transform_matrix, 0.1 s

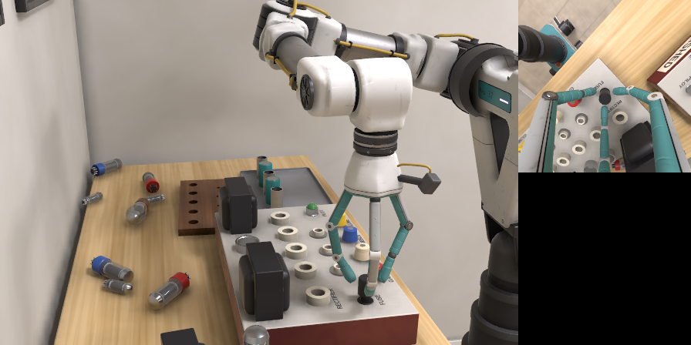R 352 193 103, -1 0 -100, 94 34 -1, 38, tips 0 -25 199, 22 13 199, -22 13 200. Base. Camera 599 983 570, -10 -93 -34, -99 11 -1
matrix: -0.341 0.940 -0.006 0.352 0.940 0.341 0.001 0.193 0.003 -0.005 -1.000 0.103; gripper: 0.038; thumb: 0.000 -0.025 0.199; index: 0.022 0.013 0.199; middle: -0.022 0.013 0.200
base: 0.000 0.000 0.000

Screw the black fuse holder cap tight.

matrix: -0.602 0.798 -0.003 0.353 0.798 0.602 0.000 0.192 0.002 -0.002 -1.000 0.103; thumb: 0.000 -0.026 0.199; index: 0.021 0.013 0.199; middle: -0.022 0.012 0.200
